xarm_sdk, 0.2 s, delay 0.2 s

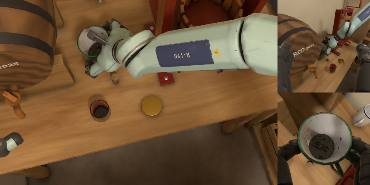R 734 139 126, 52 31 -80, 70 -69 19, 80, tips 0 -54 176, 15 49 178, -15 48 178. L 525 375 400, 62 -73 -28, -74 -67 11, 152, tips 0 92 177, 15 -91 178, -15 -91 178. Camera 333 124 939, 29 -7 -95, -23 -97 0
right.set_servo_cartesian([733.6, 138.5, 126.0, 166.6, -34.8, 53.1])
right.set_gripper_position(448)
right.move_thumb(0.0, -54.1, 176.4)
right.move_index(15.2, 49.1, 177.7)
right.move_middle(-15.2, 48.3, 178.0)
left.set_servo_cartesian([524.8, 375.4, 400.0, 158.3, -72.2, -27.0])
left.set_gripper_position(850)
left.move_thumb(0.0, 92.1, 176.6)
left.move_index(15.2, -90.6, 178.0)
left.move_middle(-15.2, -90.6, 178.0)

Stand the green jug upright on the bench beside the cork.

right.set_servo_cartesian([745.1, 142.3, 92.6, 175.3, -39.7, 48.3])
right.set_gripper_position(366)
right.move_thumb(0.0, -23.3, 171.4)
right.move_index(15.2, 25.2, 173.9)
right.move_middle(-15.2, 24.6, 174.1)
left.set_servo_cartesian([524.5, 375.7, 400.0, 158.2, -72.3, -27.0])
